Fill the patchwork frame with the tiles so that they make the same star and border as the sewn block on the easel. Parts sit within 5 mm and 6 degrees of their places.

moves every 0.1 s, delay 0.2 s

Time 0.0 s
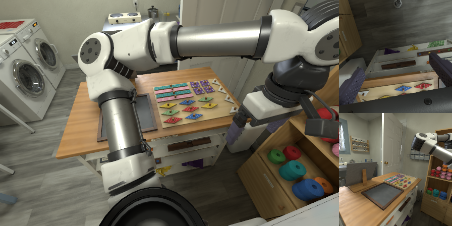C547 R551572303500600499404499472110e467535326

hold
B502498501
B507492504
B514485509
B521478513
B527471516
B531466519
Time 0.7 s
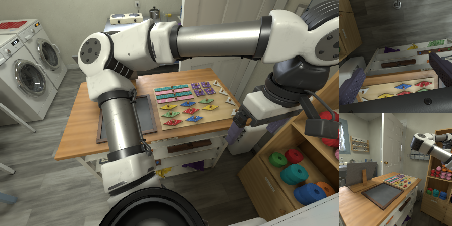C546 R551572303500600500404500472110e467535325

B534463521
B536462522
B537461522
B536462522
B533465521
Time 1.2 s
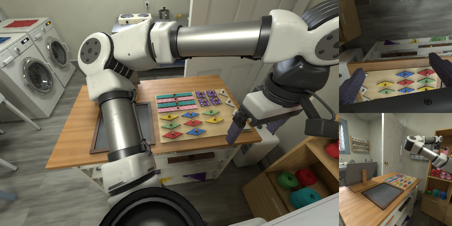C546 R551572303500600499404499472110e467535324

B529469518
B524475514
B517481511
B510488507
hold
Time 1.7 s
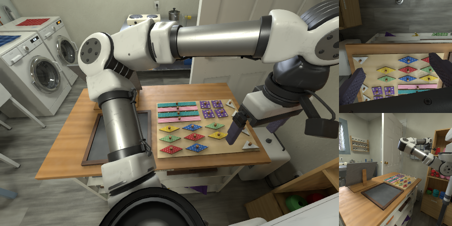C547 R551572302500600499404499472110e467535325

hold
hold
hold
hold
R498500504500498500500
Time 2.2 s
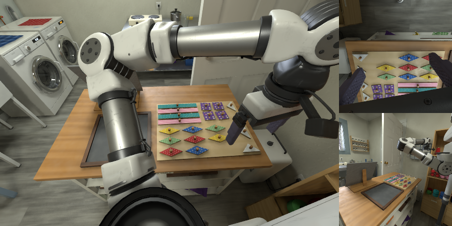C546 R551572303500600499404500472110e467535326

R494499507500495500500
R490499513499490500500
R487498519499486499500
R483498524499483499500
R481498526499482499500
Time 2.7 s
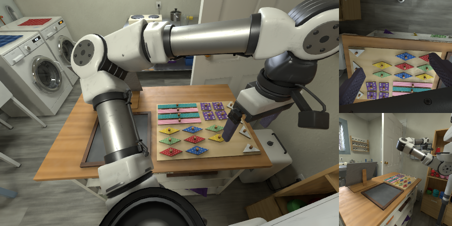C546 R548572307500600498408499462110e464536325

R481498527498481499500
R481497527498480499500
R480498527499480499500
R480498528499480499500
R480498528499481499500
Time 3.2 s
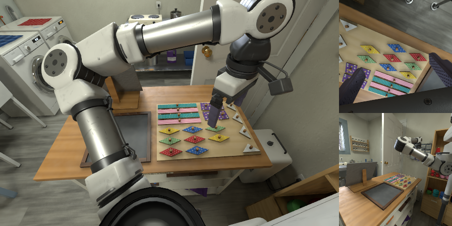C547 R538571320503600496426499433110e452538320

R481497528500481499500
R481497527500480499500
R481498527500480499500
R480498527500480498500
R480498527500481498500
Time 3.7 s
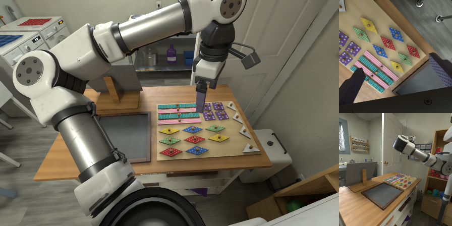C546 R527569335507600496455499410110e443538313

R480497527500481499500
R481497528500481499500
R481498528500480498500
R480498527500480498500
R480497527500480498500
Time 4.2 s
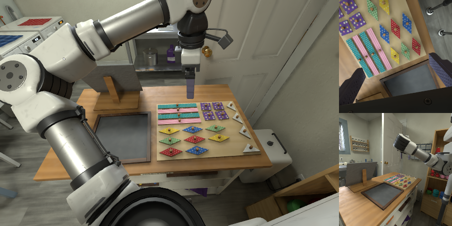C546 R517568349511599498490499401110e437538308

R481497527501481499500
R481497528501481499500
R480498528501480498500
R480498527501480498500
R480498527501481499500
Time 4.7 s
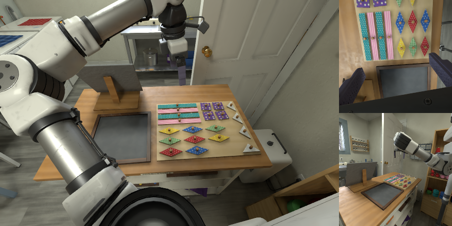C546 R506567364513599503526499404110e436537306

R481497527502481499500
R481497527502480499500e501507506
R480497527501480498500e501508507
R480498528501481498500e503503505
R480497528502481499500
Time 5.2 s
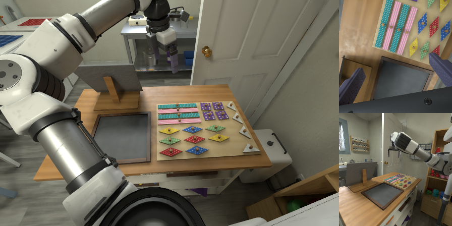C546 R496565378514599510559500419110e436537306

R481497527502480500500
R481497527502480499500
R480498527502481499500
R480497527502481499500
R480497527502480500500
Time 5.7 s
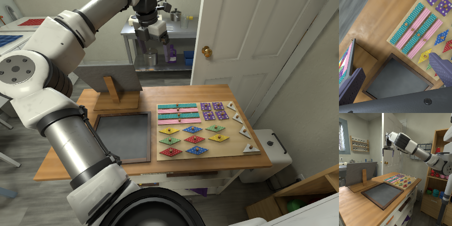C547 R485564393511598516584499446110e439537309

R480497527503480500500
R480497527503481500500
R480497527502481500500
R481497527502481500500
R482497525502482500500
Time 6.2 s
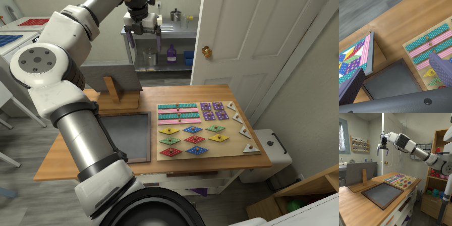C546 R476563406506597522597500476110e445535313

R484497522502484500500
R487498517502487500500
R491499513502491500500
R494500508501494501500
R497500504501497501500
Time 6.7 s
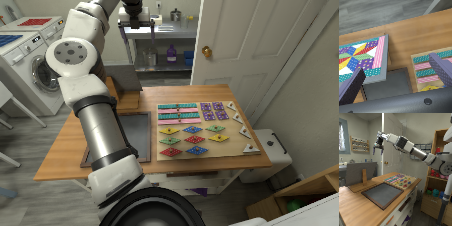C547 R466562419499597525600499508110e454536320

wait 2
R500500500
hold
R501501500500500500460
R505504497499500500460
R510509492498500499460
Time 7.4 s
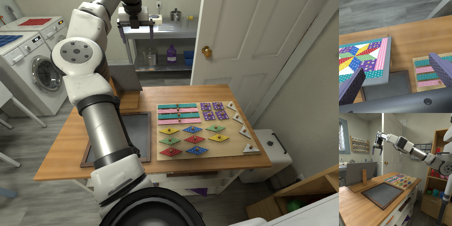C547 R465562421497596526599500512110e456536321

R518517486497501499500
R524524480497501499460
R531531476496501499460
R534536473495501499460e483517498
R535539473494501499470e486522501
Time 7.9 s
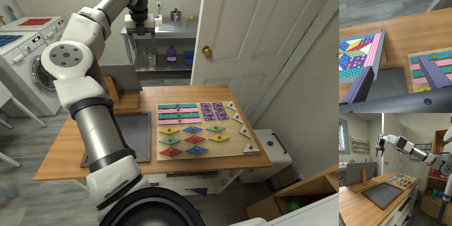C547 R472569415497597523599500511070e451537319

R534540474495501499500
R533541474495501499500
R532542474495501499500
R530544476494501499500
R529546477494501499500
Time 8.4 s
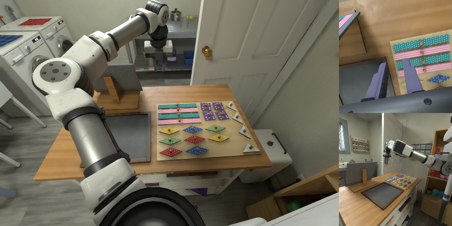C546 R490589401499599514600500510026e444545318

R527547478495501499500
R525547480495501499500
R521545483495501499500
R518542486496501499500
R513534489497500500500
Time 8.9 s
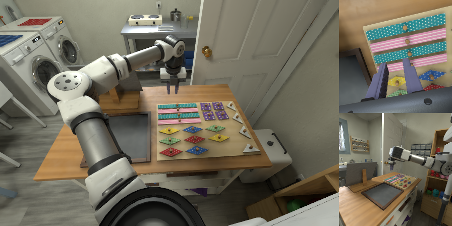C546 R505613389500600505600500508026e444555321

R509525493498500500500
R505515496498500500500
R503508498
hold
hold
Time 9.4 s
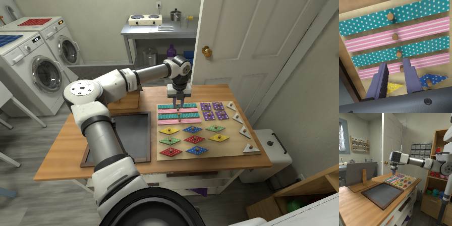C547 R512629384500600499600500508026e445562324

hold
hold
hold
R499500500
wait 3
R501503499
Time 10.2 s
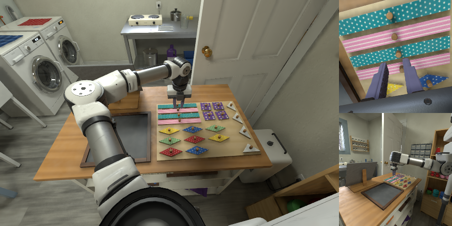C547 R512630384500600499600500508026e446563324

R502506499
R503510499500501500500
R503512500
R503514500
R502515500
R501517499
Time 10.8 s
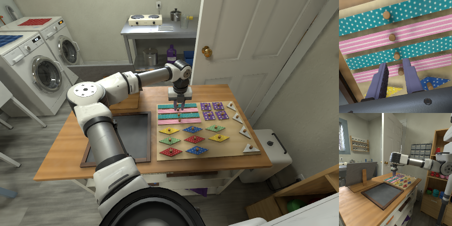C546 R513633383500600499600500507026e446564325

R500517500
R500515500
R500513500
R500510500
R500507500
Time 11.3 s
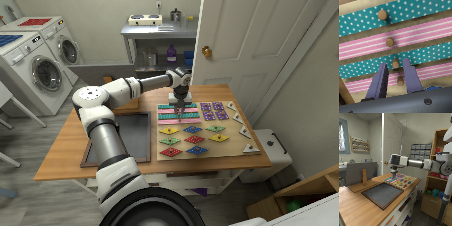C547 R514642383501600499600500507026e447569326

R500504500
hold
hold
hold
R500500500500500500474
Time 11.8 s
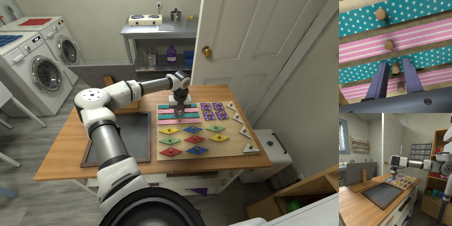C547 R514646383500600499600500507026e447570326

hold
hold
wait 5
R500496500
R500490500
R498484498
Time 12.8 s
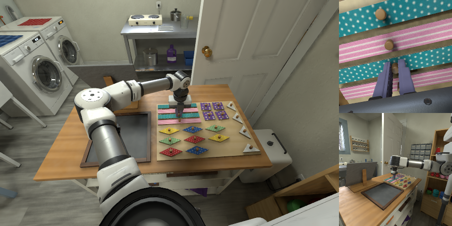C547 R514646383500600499600500507011e447570326

R494480495
R487481489
R479485481e477493482
R471491474
R464497469
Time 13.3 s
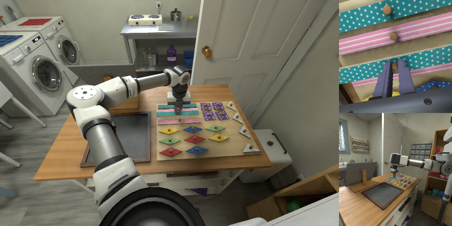C547 R511638381500600499600500507011e443566323

R461499467
R461500466499499500500
R461500465
R460500465
R460500466
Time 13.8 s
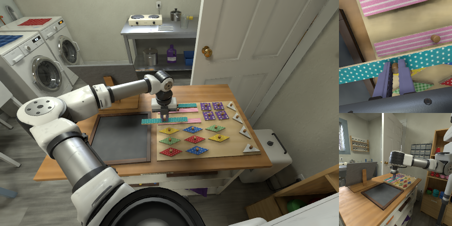C547 R493635365501600500600499508011e426563306

R461500466e474500450
R461501465
R461501465
R460500466
R460500466500499500500
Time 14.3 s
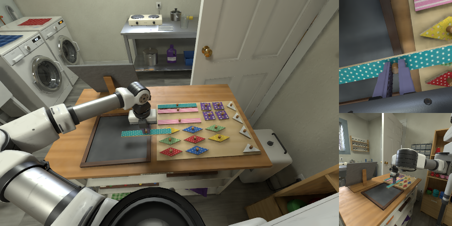C547 R472635346501600500600499508011e412562280

R462500468
R466500471
R473501476
R481504483
R488507490
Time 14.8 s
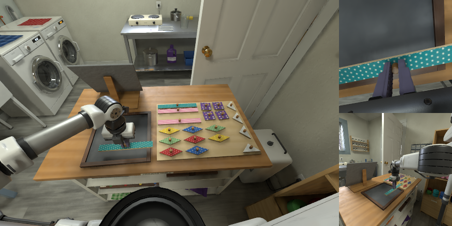C546 R452635329501600500600499509011e407560252

R494510495
R498510498
R500507500
R500504500
hold
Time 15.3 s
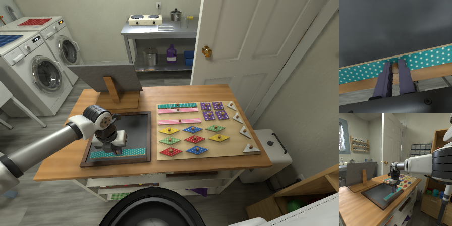C547 R446639323501600500600499509011e407562244

hold
hold
R500504500
R500508500
R499507501
R499504500
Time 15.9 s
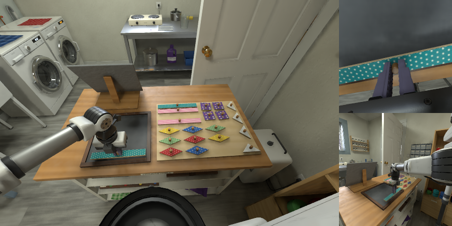C546 R446640323501600500600499509011e407562245

R500504500
R500505500
R501505499
R502505498
R502504498
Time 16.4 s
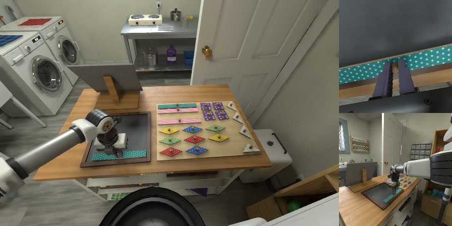C546 R446643324501600500600499509011e407564245

R502503499
R501502499
hold
hold
R501501499500500500515
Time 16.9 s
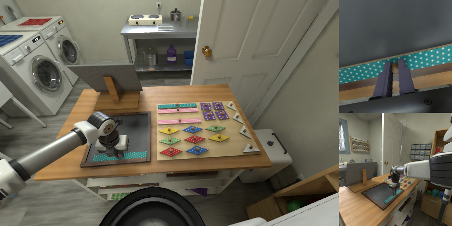C547 R446645323501600500600499509011e406565245

hold
hold
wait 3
R500499500
R500495500
R501489501
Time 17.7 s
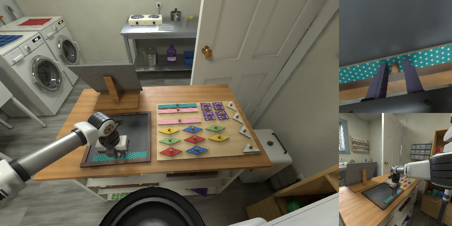C546 R447646323500600500600499509026e406565245

R505485503e501496505
R510484507500499500500
R519486514500498500500
R528490522500497500500
R536495528499496500500
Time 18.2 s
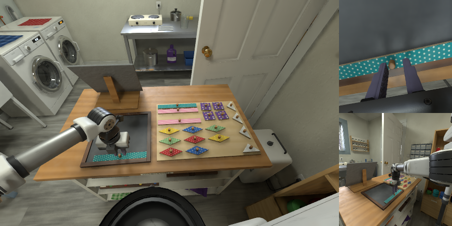C546 R449640324501600500600499509026e407563247

R541498531500496500500
R544500532500496500500
R545500532500495499500
R544500532500495499500
R544500532501495500500
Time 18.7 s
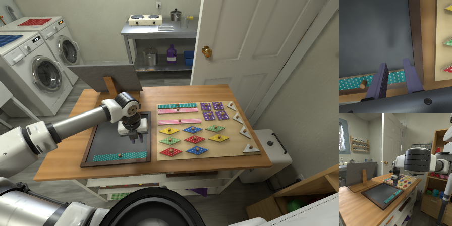C547 R465637337500600500599500515026e409562272

R544500532501496500500
R544500533500496500500
R544500533500495500500
R543500532500495500500
R540500529501496499500
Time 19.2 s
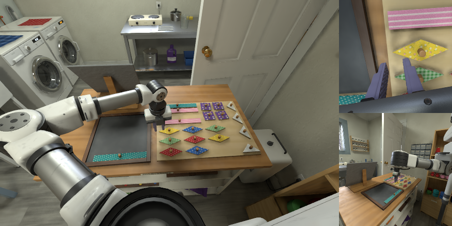C546 R491637356500600499597500524026e422564301

R536500526501497499500
R528502521501497500500
R521504515500498500500
R512506509
R506506505
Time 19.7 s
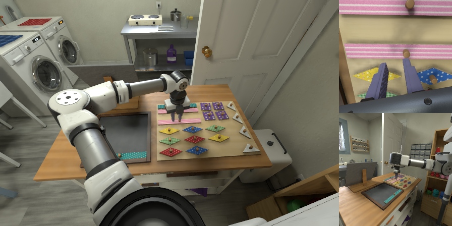C547 R511638370501600499595500532026e438566319

hold
hold
R500500500
hold
R500501500500499500500
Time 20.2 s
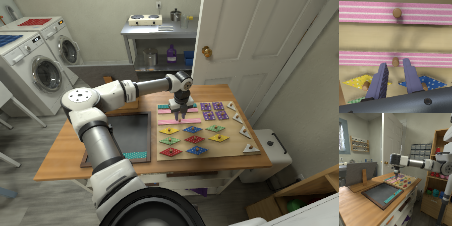C546 R514640373501600499595500532026e442567322

R500504500
R500507500
R500510500
R500511500
R500509500
R500505500
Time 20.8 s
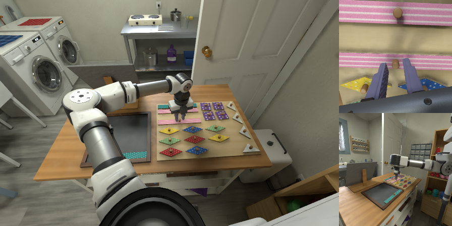C547 R514642373501600499594500533026e442568322

hold
hold
hold
R500500500500500500474
hold
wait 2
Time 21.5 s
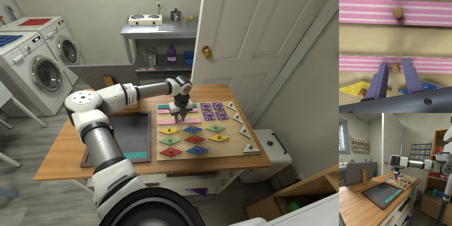C547 R514645373501600499594500533026e442570323

hold
hold
R500496500
R500490500
R499484499500501500500e498495498
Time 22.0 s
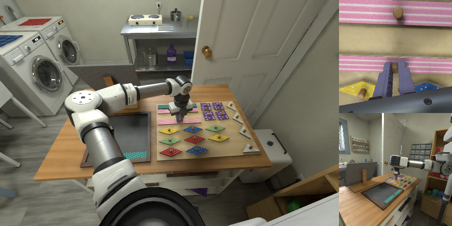C547 R514645373501600498594500533011e442570323

R498481498500503500500
R494481498500506500500
R489485497500510500500
R486491496500514500500
R483496494500517500500
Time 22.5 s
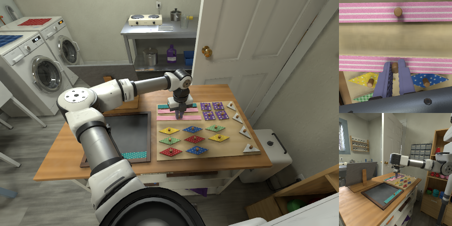C547 R512636372501600499596500527011e441566321

R481499494500518500500
R480500494500519500500
R481501493500519501500
R481501493500518501500
R480500494500518500500
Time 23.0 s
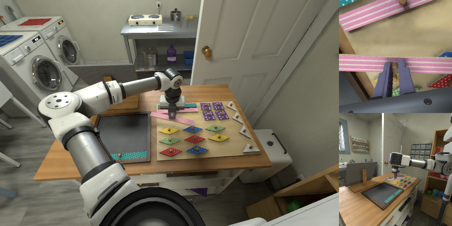C547 R503635369501600499600499495011e434565315

R480500494499519500500
R481500494499519500500
R481500493500519500500
R480500493500518500500
R480500494500518500500
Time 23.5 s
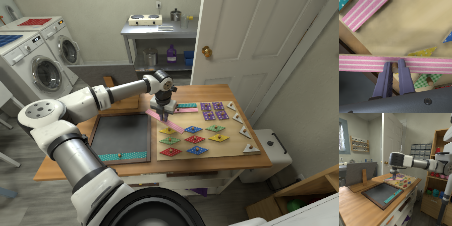C547 R494635366501600499593499464011e427565308

R481500494500519500500
R481500494500519500500e489505485
R481499494500519500500
R481499494500519500500
R481500494500519501500
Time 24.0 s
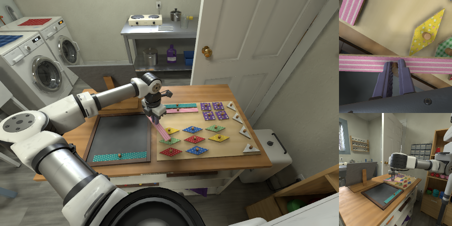C547 R483635363501600499576499435011e421566299

R480500494499518501500
R481500494499517500500
R483500494500516500500
R487502495500513500500
R491506497500509500500
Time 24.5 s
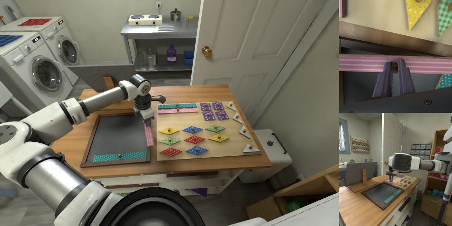C547 R472635359501600499547499412011e416567291

R494511499500506500500
R497515499
R499515500
R500511500
R500505500
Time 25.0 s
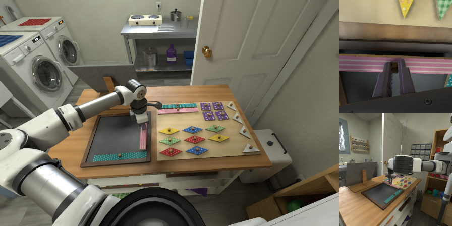C547 R469640358500600499535499406011e414569288

R500502500
hold
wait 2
R500501500
R500502500500501499500
R500503500
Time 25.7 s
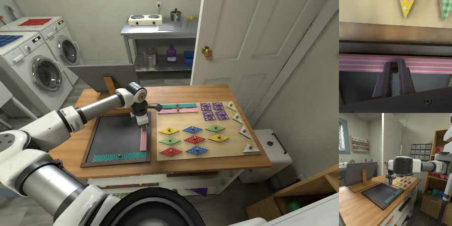C547 R469643358500600499535499406011e414570288

R499504500
R500505501
R501505501
R501505501
R501504501
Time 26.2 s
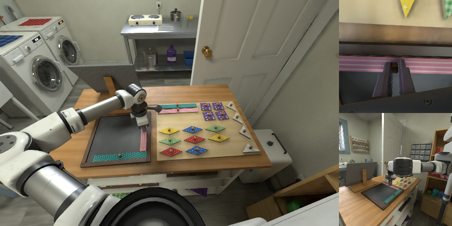C546 R469645358501600499534499406011e414572288

hold
hold
R500500500
hold
hold
hold
R500500500500500500515
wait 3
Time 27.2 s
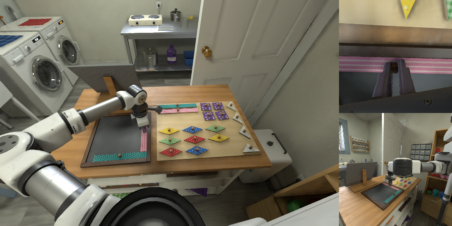C546 R469646358501600499534499406011e414572289

hold
hold
hold
R500496501
R501491501
R504486504500498500500
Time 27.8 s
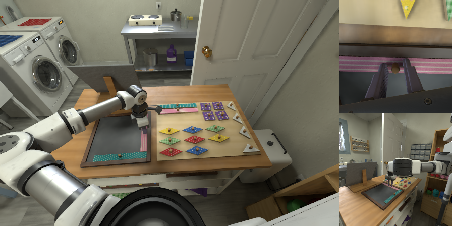C547 R469646358501600499534499406026e414572289

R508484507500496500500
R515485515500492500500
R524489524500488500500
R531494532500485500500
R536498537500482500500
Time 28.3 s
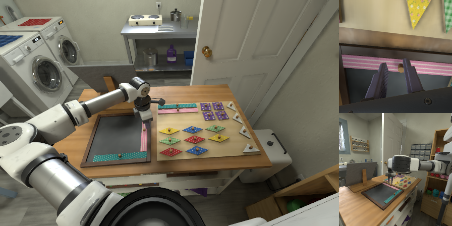C546 R474638363501600499542499409026e416569293

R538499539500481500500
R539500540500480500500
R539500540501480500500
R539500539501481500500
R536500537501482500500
